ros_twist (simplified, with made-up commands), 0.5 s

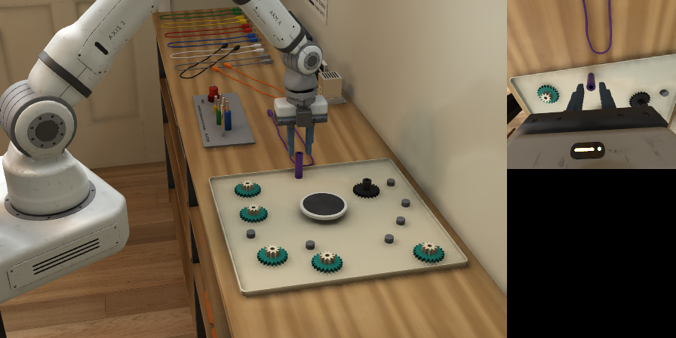R 619 -82 78, 1 0 -100, 85 -52 0, 28. Base. Camera -367 -1116 837, 55 67 -49, 77 -64 -1

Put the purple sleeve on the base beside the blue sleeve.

twist: {linear: {x: 0.001, y: 0.000, z: -0.033}, angular: {x: 0.00, y: 0.00, z: 0.00}}
gripper: {position: 0.028}
cmd_vel: {linear: {x: 0.000, y: 0.000}, angular: {z: 0.000}}
